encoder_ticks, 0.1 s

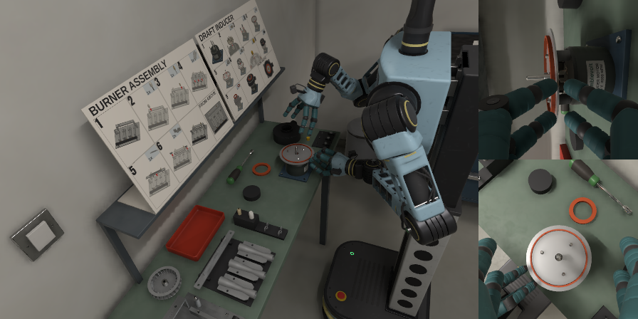R joints 25 21 -40 138 34 -107 109, 378 -32 230, 35 35 -87, 70 -71 0, 112, tips 19 -66 131, 19 66 131, -19 66 131, -19 -65 131. L joints -33 16 -53 110 -105 -43 96, 306 -10 89, 96 -22 -17, -17 4 -99, 5, tips 19 13 129, 19 -9 129, -19 -9 129, -19 14 130. Torso joints 781. Base. Camera 49 920 876, 42 -66 -62, -89 -44 -13
2333,2287,1595,3612,2437,833,3283,112,19,-66,131,19,66,131,-19,66,131,-19,-65,131,1678,2227,1442,3300,851,1563,3143,5,19,13,129,19,-9,129,-19,-9,129,-19,14,130,781,0,0,2048

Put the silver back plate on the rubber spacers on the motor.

2333,2287,1596,3612,2438,833,3283,111,19,-66,131,19,66,131,-19,65,131,-19,-66,132,1665,2245,1428,3304,831,1540,3161,12,19,16,130,19,-15,130,-19,-15,130,-19,17,131,781,0,0,2048
